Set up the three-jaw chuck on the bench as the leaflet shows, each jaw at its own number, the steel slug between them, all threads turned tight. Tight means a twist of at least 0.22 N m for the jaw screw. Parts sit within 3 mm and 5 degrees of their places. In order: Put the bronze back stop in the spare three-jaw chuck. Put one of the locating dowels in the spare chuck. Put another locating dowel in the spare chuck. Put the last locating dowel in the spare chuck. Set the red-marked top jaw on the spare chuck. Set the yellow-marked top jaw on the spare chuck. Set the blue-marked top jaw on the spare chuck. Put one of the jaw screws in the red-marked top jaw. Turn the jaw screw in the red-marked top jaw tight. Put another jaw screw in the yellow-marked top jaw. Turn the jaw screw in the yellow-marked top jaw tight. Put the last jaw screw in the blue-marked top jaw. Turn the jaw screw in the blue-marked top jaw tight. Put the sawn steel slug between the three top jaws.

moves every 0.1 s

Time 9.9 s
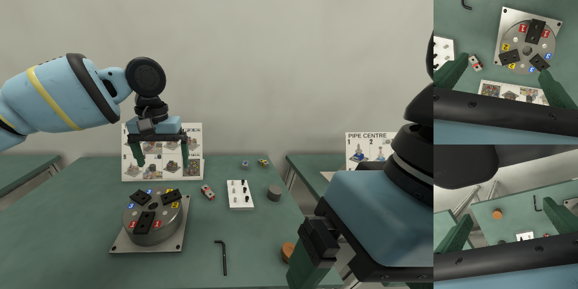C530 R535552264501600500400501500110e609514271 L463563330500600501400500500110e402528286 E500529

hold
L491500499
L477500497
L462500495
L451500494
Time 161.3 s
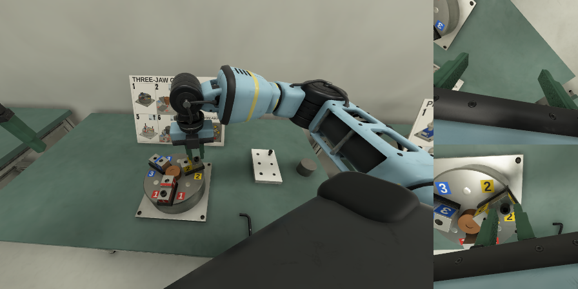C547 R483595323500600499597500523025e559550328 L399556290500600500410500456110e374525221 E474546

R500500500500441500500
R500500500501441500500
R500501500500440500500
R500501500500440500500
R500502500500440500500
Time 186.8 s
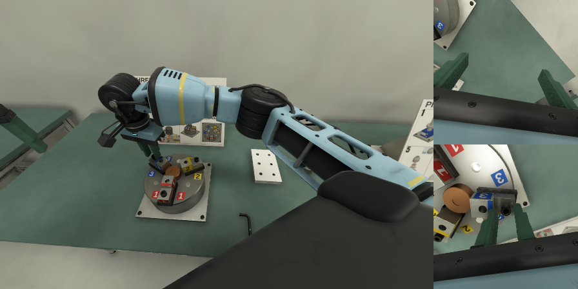C547 R447596326500600499402500518025e523549319 L399557291500600500410500456110e374525221 E474546

R500500500500445499500
R500500500500446500500
R500502500500446500500
R500504500501446500500
R500505500501445499500
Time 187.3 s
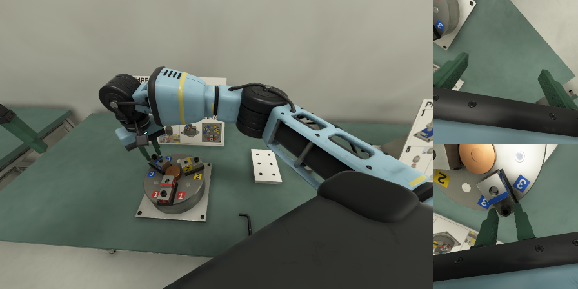C547 R447597326500600500433499426025e523549319 L399557291500600500410500456110e374525221 E474546

R500505500500448499500
R500503500500466500500
R500502500500487500475
hold
R500500500500500500500
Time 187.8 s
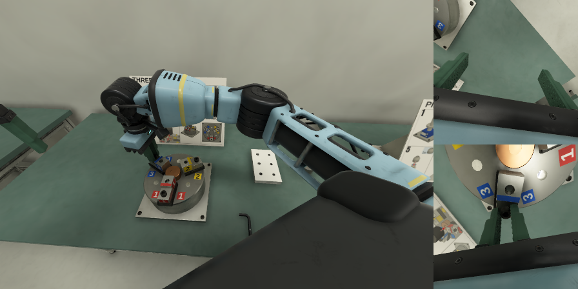C547 R447598326500600500478500403015e523549319 L399557291500600500410500456110e374525221 E474546

hold
R500500500500502500500
R500500500500520500500
R500500500500542500500
R500500500500552501500
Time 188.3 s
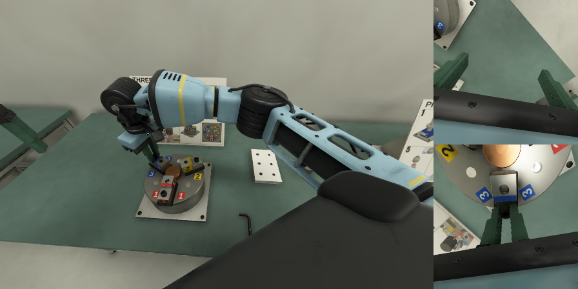C547 R447598326500600500450500414015e523549319 L399557291500600500410500456110e374525221 E474546

R500500500500554501500
R500500500499554501500
R500500500499555501500
R500500500500555501500e500506500
R500500500500554501500
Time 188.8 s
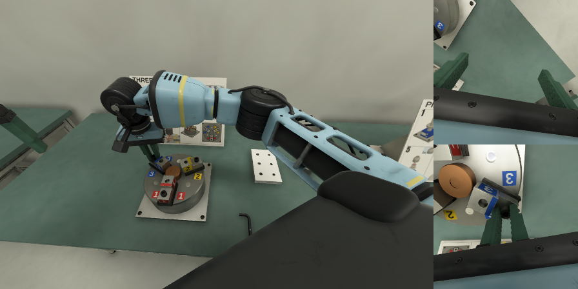C547 R447598326500600500400500497015e523551319 L399557291500600500410500456110e374525221 E474546

R500500500500554501500
R500500500500555501500
R500500500500555501500
R500500499500554501500
R500500499500554501500
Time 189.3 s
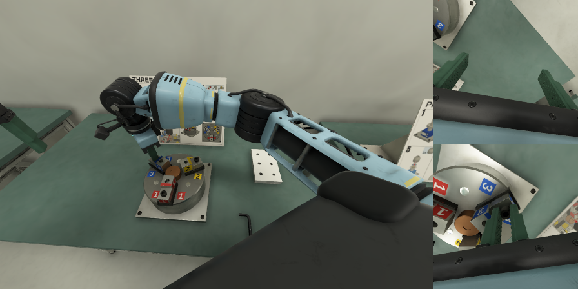C547 R447598326501600499444501583015e523552318 L399556290500600500410500456110e374525221 E474546

R500500499500554501500
R500500499500555501500
R500500499500555501500
R500500499500554501500
R500500499500554500500
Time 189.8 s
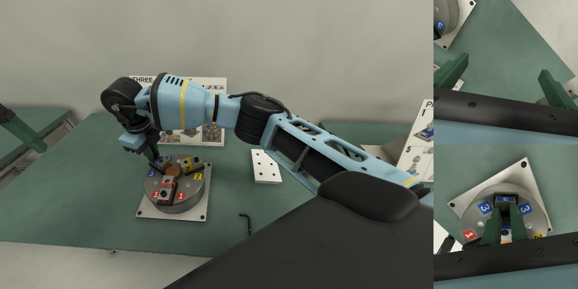C547 R447598326500600500541500591015e523554318 L399556290500600500410500456110e374525221 E474546

R500500499500554500500
R500500499500552501500
R500500499500534500500
R500500499500514500500
hold
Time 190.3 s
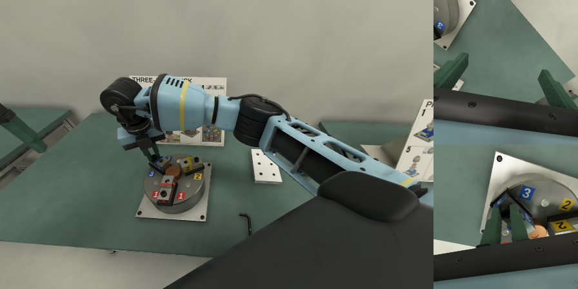C547 R447598326500600500591500542015e523555318 L399556290500600500410500456110e374525221 E474546

hold
R500500499499499500510
R500500499499499500505
hold
hold
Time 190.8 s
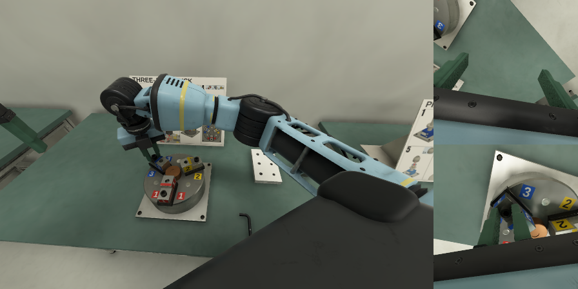C547 R447598326500600499591500542020e522555318 L399556290500600500410500456110e374525221 E474546

R500499500500497500500
R500496500500477500500
R500492500501455500500
R500493501501443500500
R500497501500440499505
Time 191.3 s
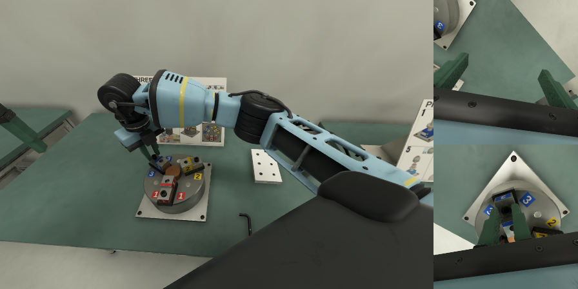C547 R447596326500600500555500584020e523553318 L399556290500600500410500456110e374525221 E474546

R500500500500440499500
R500499499500440500500
R500499500500440500500
R500500501500440499500
R500501500500440499500
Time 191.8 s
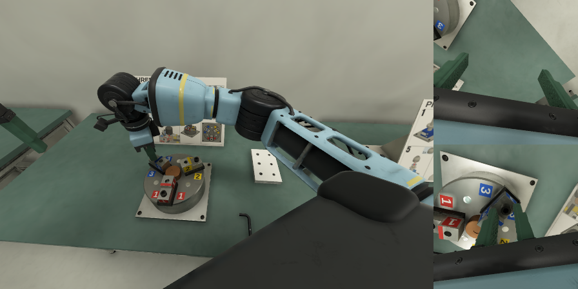C547 R447596326500600500449500586025e523551318 L399556290500600500410500456110e374525221 E474546

R500500500500440500500
R500500500500440500500
R500500500500440499500
R500500500500440499500
R500500500500440500500
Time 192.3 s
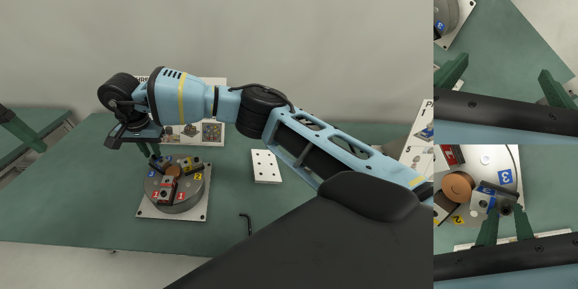C547 R447596326500600499400500492025e523549319 L399556290500600500410500456110e374525221 E474546

R500502500500440500500
R500504500500440499500
R500506500501440499500
R500506500500443500500
R500504500500462500500
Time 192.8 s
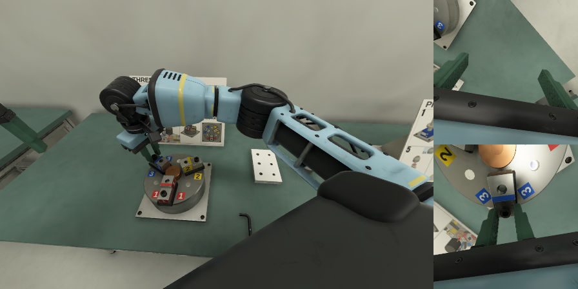C547 R447598326500600499462499408025e523549319 L399556290500600500410500456110e374525221 E474546

R500501500500485500475
R500500500
hold
hold
R500500500500503500500
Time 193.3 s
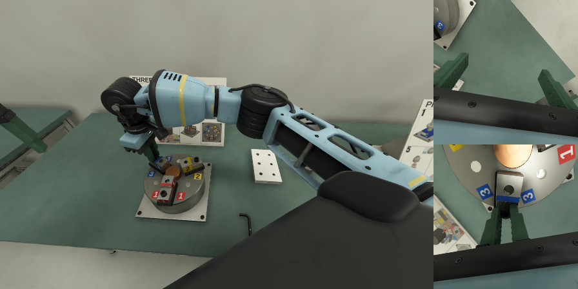C547 R447598326500600499475499403015e523549319 L399556290500600500410500456110e374525221 E474546

R500500500500523500500
R500500500500546500500
R500500500500557501500
R500500500500559501500
R500500500500560501500
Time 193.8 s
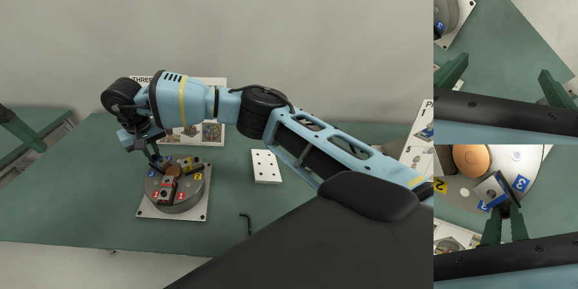C547 R447598326500600500414500449015e523550319 L399556290500600500410500456110e374525221 E474546

R500500500500560501500e500506500
R500500500499560501500
R500500500499561501500
R500500500500561501500
R500500500500560501500
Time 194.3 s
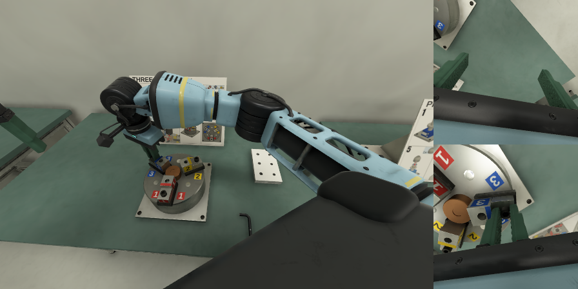C547 R447598326500600499417501555015e523552318 L399556290500600500410500456110e374525221 E474546

R500500500500559501500
R500500500500560501500
R500500499500561500500
R500500499500560500500
R500500499500560501500
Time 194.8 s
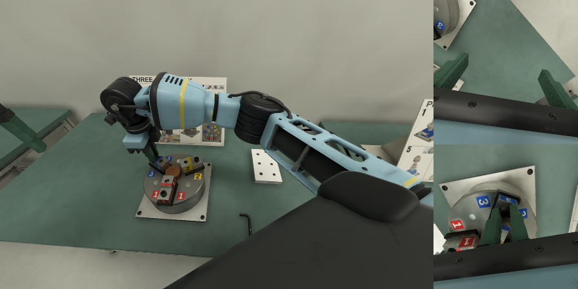C547 R447598326500600499512501599015e523553318 L399556290500600500410500456110e374525221 E474546

R500500499500560501500
R500500499500560500500
R500500499500557500500
R500500499500537500500
R500500499500515500500
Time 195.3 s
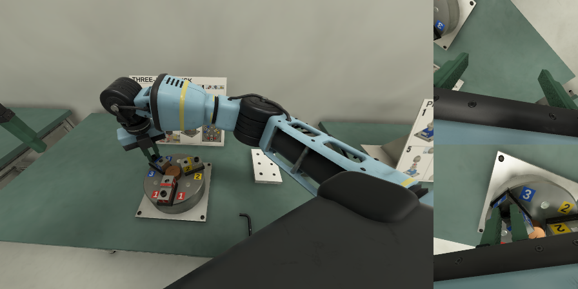C547 R447598326500600500589500545015e522555318 L399556290500600500410500456110e374525221 E474546

hold
hold
R500500499500499500510
R500500499500499500505
hold
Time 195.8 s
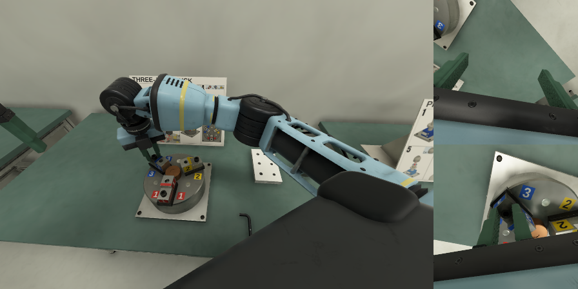C547 R447598326500600500591500542020e522555318 L399556290500600500410500456110e374525221 E474546

hold
R500499500500497500500
R500495500500477500500
R500491500500455500500
R500492501500443500500e502486502
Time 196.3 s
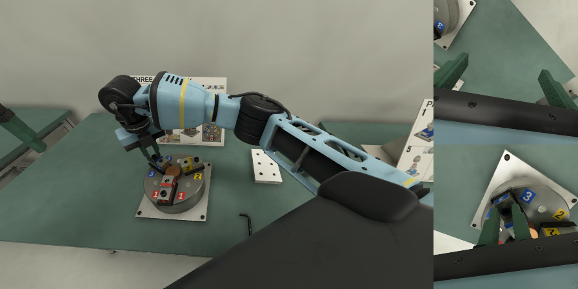C547 R447596325500600500572500570020e523553318 L399556290500600500410500456110e374525221 E474546

R500497501500440499505e501488501
R500500500500440499500
R500501499500440499500
R500500500500440500500
R500500500500440500500
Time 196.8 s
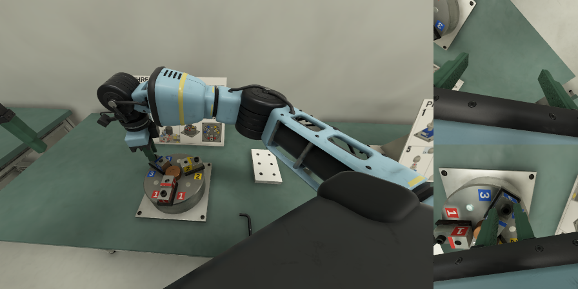C547 R447596326500600500469500595025e523550319 L399556290500600500410500456110e374525221 E474546

R500500500500440499500
R500499500500440499500
R500499500500440500500
R500500500500440500500
R500501500500440499500
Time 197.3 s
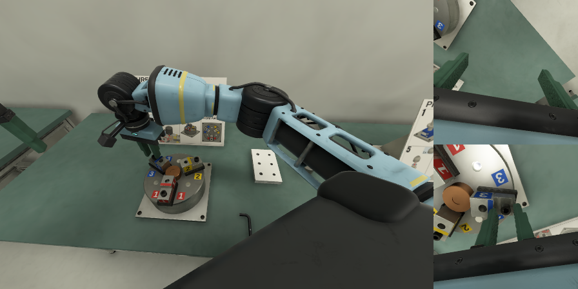C547 R447596326500600500401500514025e523548319 L399556290500600500410500456110e374525221 E474546

R500501500500440499500
R500502500500440499500
R500504500500440500500
R500506500500439500500
R501507500500442500500
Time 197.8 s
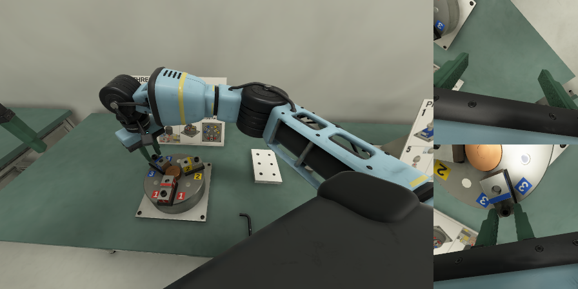C547 R447597326500600499444499417025e523548319 L399556290500600500410500456110e374525221 E474546

R500504500500462500500
R500502500501486500475
hold
R500500500500500499500
hold
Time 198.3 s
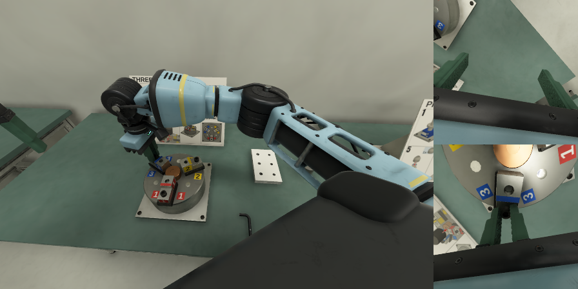C547 R447598326500600500475500403015e523549319 L399556290500600500410500456110e374525221 E474546

R500500500500503500500
R500500500500523501500
R500500500500546501500
R500500500500557501500
R500500500499559501500
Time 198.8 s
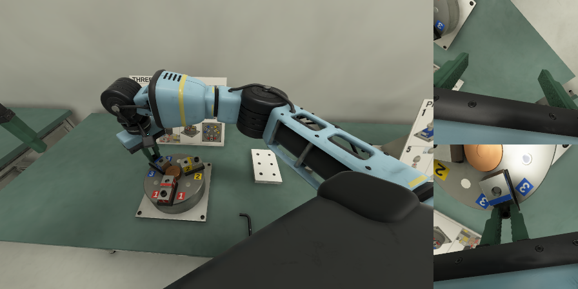C547 R447598326500600500427500431015e523549319 L399556290500600500410500456110e374525221 E474546

R500500500499560501500
R500500500500560501500
R500500500500560501500
R500500500500560501500
R500500500500560501500
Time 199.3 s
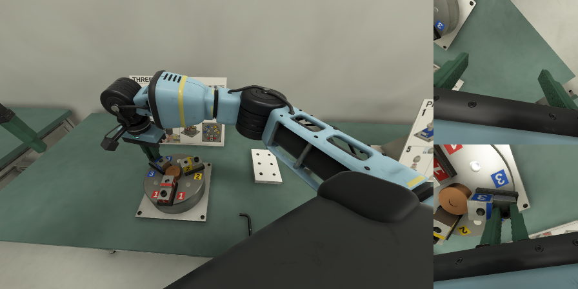C547 R447599326501600500406501535015e523550319 L399556290500600500410500456110e374525221 E474546

R500500500500560501500
R500500500500560501500
R500500500500560501500
R500500499500560501500
R500500499500560501500
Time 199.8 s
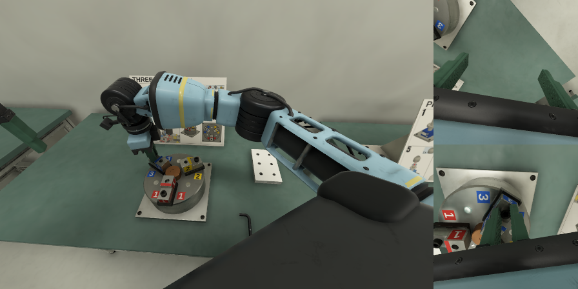C547 R447599326500600499490501600015e523551318 L399556290500600500410500456110e374525221 E474546

R500500499500560501500
R500500499500560501500
R500500499500560500500
R500500499500557500500
R500500499500538500500
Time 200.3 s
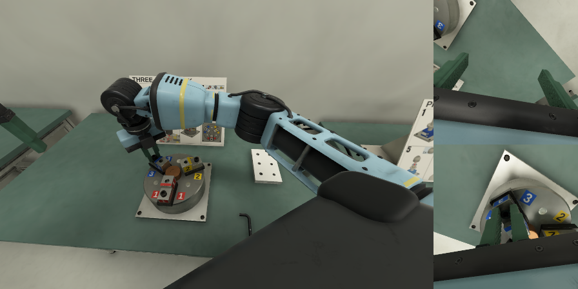C547 R447599326500600500579500562015e523553318 L399556290500600500410500456110e374525221 E474546

hold
hold
R500500499500500500500
hold
R500500499500500500510
R500500499500500500505
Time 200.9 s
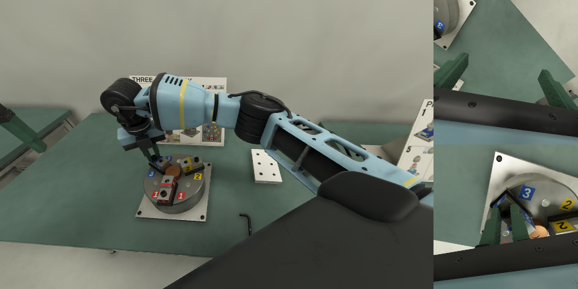C547 R447599326500600500591500542021e523553318 L399556290500600500410500456110e374525221 E474546

hold
hold
R500499501500497500500
R500495501500477500500
R500490500500455500500
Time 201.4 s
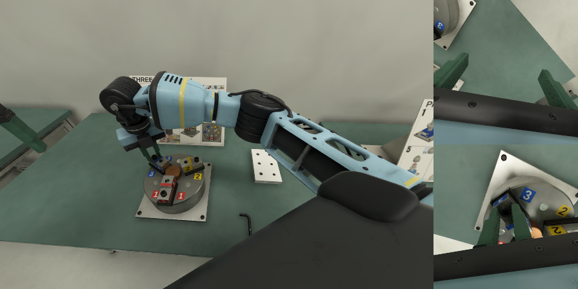C547 R447597326500600500579500562020e523552318 L399556290500600500410500456110e374525221 E474546

R500492500500443500500
R500496500500440499505
R500500500500440499500
R500500500500440500500
R501500501500440500500
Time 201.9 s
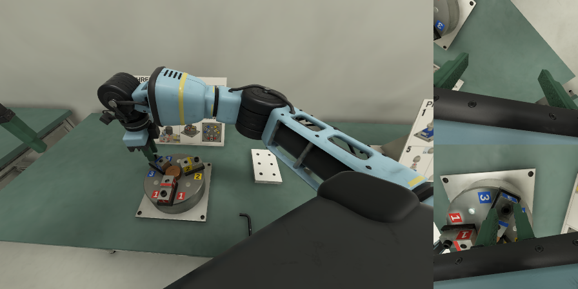C547 R447596326500600499480500598025e523550319 L399556290500600500410500456110e374525221 E474546

R500500500500440500500
R500500500500440499500
R500500500500440499500
R500500500500440500500
R500500500500440500500
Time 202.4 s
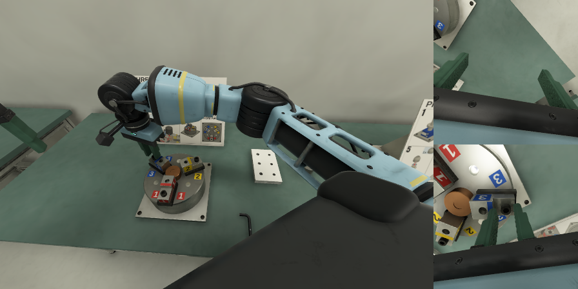C547 R447596326500600499403500525025e523549319 L399556290500600500410500456110e374525221 E474546

R500500500501440499500
R500500500501440499500
R500503500500440500500
R500505500500441500500
R500507500500440499500
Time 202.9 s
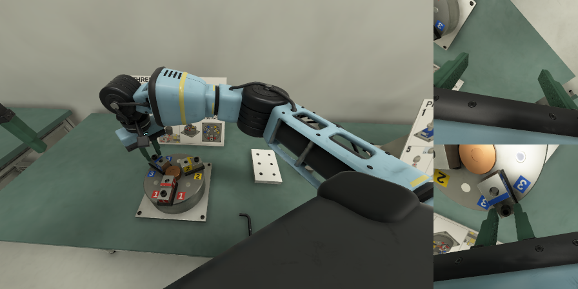C547 R447597325500600500434500424025e524548319 L399556290500600500410500456110e374525221 E474546

R500507500500443499500
R500505500500462499500
R500502500500485500475
hold
hold
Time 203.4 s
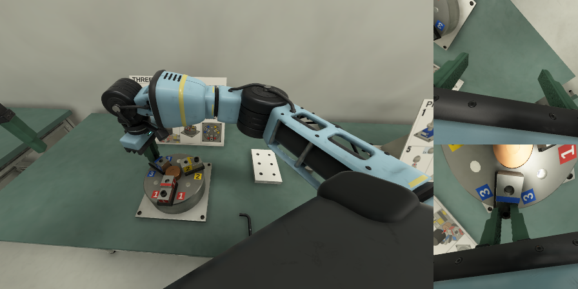C547 R447599326500600500474499403015e524549319 L399556290500600500410500456110e374525221 E474546

hold
R500499500500503500500
R500500500500522500500
R500500500500545500500
R500500500500558500500
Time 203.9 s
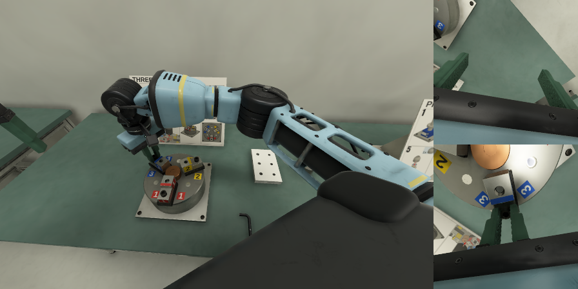C547 R447599326500600500435500424015e523549319 L399556290500600500410500456110e374525221 E474546

R500500500500560501500
R500500500500560501500
R500500500500560501500
R500500500500560501500
R500500499500560501500
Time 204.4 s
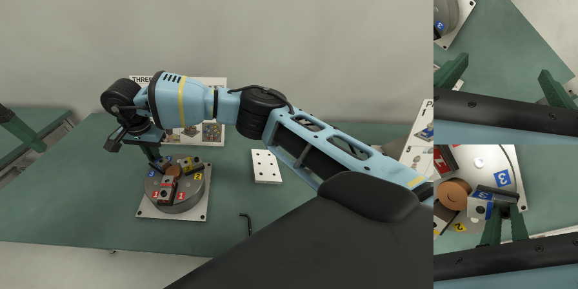C547 R447599326501600500403501525015e523550319 L399556290500600500410500456110e374525221 E474546

R500500499500560501500
R500500499500560502500
R500500499500560502500
R500499499500560501500
R500499499500560501500e500508499
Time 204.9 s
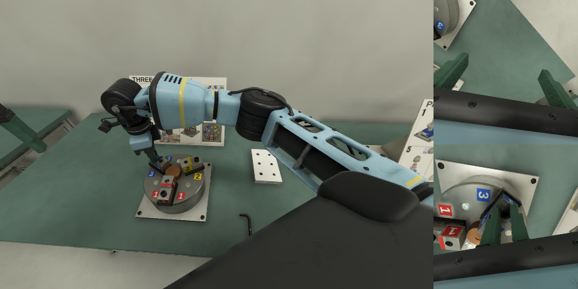C547 R447599326500600500469501595015e523551318 L399556290500600500410500456110e374525221 E474546

R500499499500560501500
R500499499500560501500
R500499499500560501500
R500499499500560501500
R500499499500557501500
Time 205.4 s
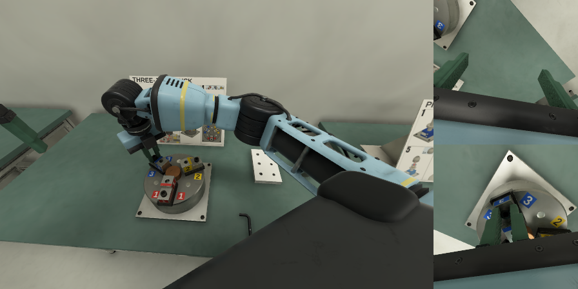C547 R447599326500600500579500562015e523555318 L399557291500600500410500456110e374525221 E474546

R500499499499537501500
R500499499499515500500
hold
R500499499500500500500
hold
R500499499500499500510
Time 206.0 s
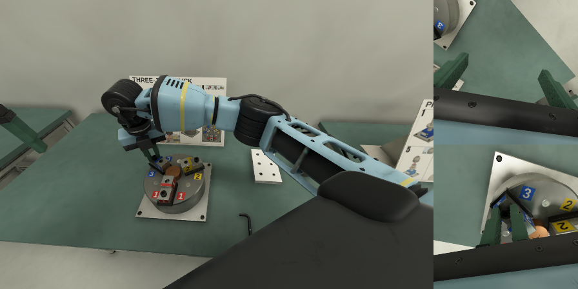C547 R447599326500600500591500542015e523555318 L399557291500600500410500456110e374525221 E474546

R500499499500499500505
hold
R500500500500500500500
R500500501500498500500
R500495501500478500500
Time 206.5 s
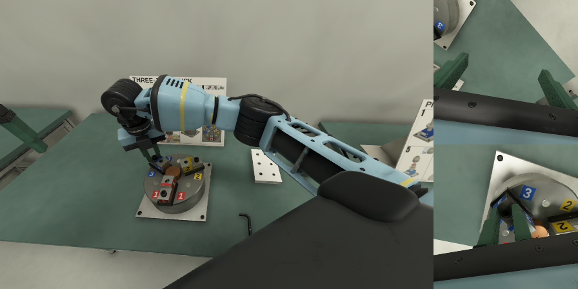C547 R447599326500600500588500547020e523555318 L399557291500600500410500456110e374525221 E474546

R500489500500454500500
R501490500500443499500
R501496500500440499505
R500500500500440500500
R500500500500440500500
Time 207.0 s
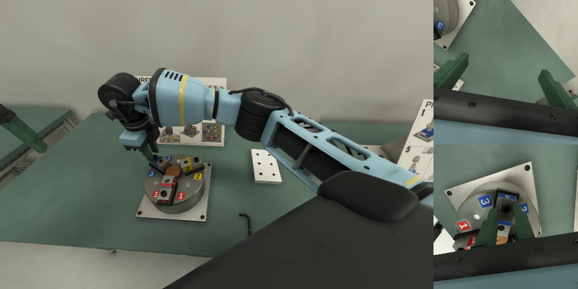C547 R447596326500600499502501600025e523551318 L399557291500600500410500456110e374525221 E474546

R500500500500440500500
R499500500500440500500
R500500500500440499500
R500500500501440499500
R500500500500440500500
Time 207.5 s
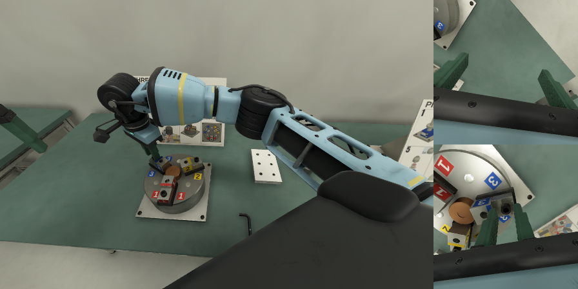C547 R447596326500600500411500546025e523550319 L399557291500600500410500456110e374525221 E474546

R500500500500440500500
R500500501500440500500
R500500500500440499500
R500503500500440499500
R500506500500439500500
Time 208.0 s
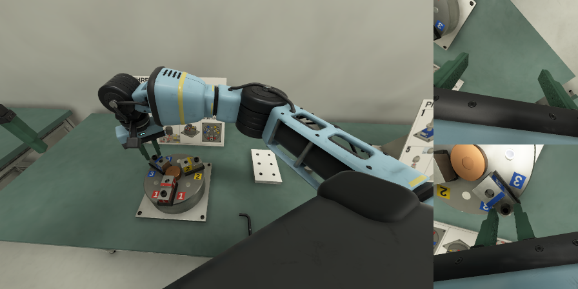C547 R447597326500600499420500440025e523549319 L399557291500600500410500456110e374525221 E474546

R500508500500440500500
R500507500501443499500
R500504500501463500500
R500501500500485500475
hold
